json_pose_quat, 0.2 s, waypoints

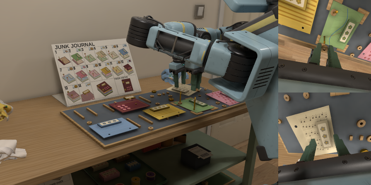R 597 -34 61, 0 -14 -99, -15 98 -14, 47. L 371 96 123, 0 0 -100, 12 -99 0, 18. Base. Camera -486 1040 514, 76 -57 -32, -59 -81 3
{"right": {"position": [0.597, -0.034, 0.061], "rotation": [0.006, 0.073, -0.995, 0.069], "gripper": 0.047}, "left": {"position": [0.371, 0.096, 0.123], "rotation": [0.001, 0.998, 0.061, -0.001], "gripper": 0.018}, "base": [0.000, 0.000, 0.000]}

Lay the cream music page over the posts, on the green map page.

{"right": {"position": [0.597, -0.034, 0.053], "rotation": [0.006, 0.075, -0.995, 0.067]}, "left": {"position": [0.372, 0.097, 0.114], "gripper": 0.000}}
